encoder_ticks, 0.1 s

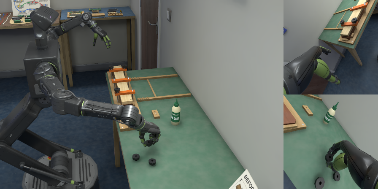R joints 104 76 -110 53 126 -62 -54, 486 -605 52, 1 0 -100, 92 38 0, 24, tips 15 29 124, 24 68 125, 6 67 125, -10 40 61, -21 40 55. L joints 134 98 -109 107 105 -80 -21, 371 436 152, 1 0 -100, -84 55 0, 96, tips 15 12 123, 24 -104 125, 6 -106 125, -10 -40 66, -21 -39 60. Torso joints 336. Base. Camera 235 -1685 916, 17 86 -48, 98 -20 0
3236,2912,794,2652,3479,1337,1429,24,15,29,124,24,68,125,6,67,125,-10,40,61,-21,40,55,3570,3164,810,3270,3245,1135,1815,96,15,12,123,24,-104,125,6,-106,125,-10,-40,66,-21,-39,60,336,0,0,2048

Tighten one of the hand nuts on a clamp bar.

3300,2902,824,2644,3421,1256,1467,9,16,47,118,22,56,122,6,58,122,-10,41,58,-21,40,53,3572,3155,821,3267,3246,1126,1829,74,15,-5,124,24,-92,125,6,-93,125,-10,-40,66,-21,-39,60,336,0,0,2048
